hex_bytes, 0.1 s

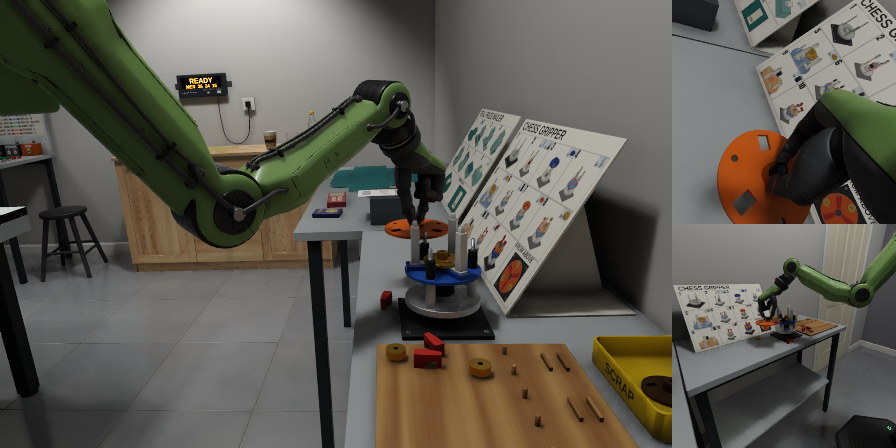R 130 220 798, 0 100 0, 72 0 69, 3, tips 15 34 124, 17 59 125, 7 44 63, -10 43 56. Base. Camera 352, -1 27 96, 100 5 0

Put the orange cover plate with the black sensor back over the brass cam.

7837AC72B7FE7FC84BFFF800800800800800800800800800800800800800800800
